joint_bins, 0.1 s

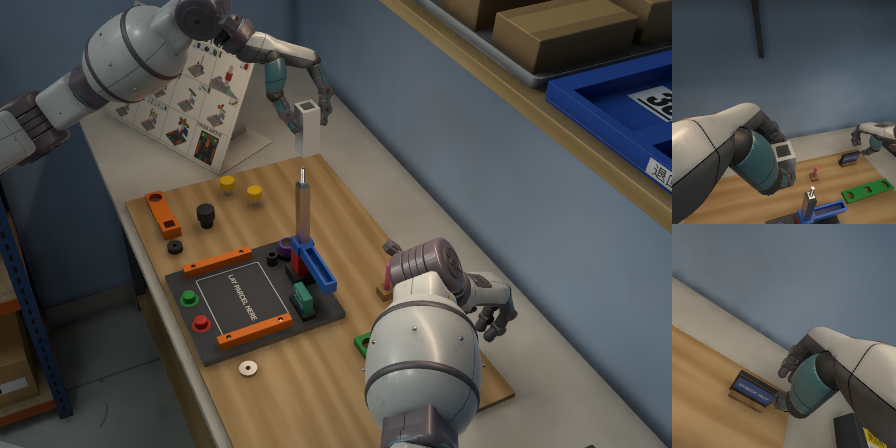R joints 97 34 -80 92 41 -70 63, 864 -75 121, 8 0 -100, 100 1 8, 27, tips 22 34 153, 30 81 154, 6 82 154. L joints 70 56 -20 111 72 -79 48, 727 299 359, 7 -50 -87, -100 -6 -5, 28, tips 22 -34 153, 30 -82 155, 6 -82 154. Torso joints 482. Base. Camera 268 -699 1057, 35 67 -65, 90 -44 3

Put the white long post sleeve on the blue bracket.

128 128 128 128 128 128 128 58 128 128 128 128 128 128 128 128 128 132 126 126 135 126 123 137 29 128 128 128 128 128 128 128 128 128 128 128 128 128
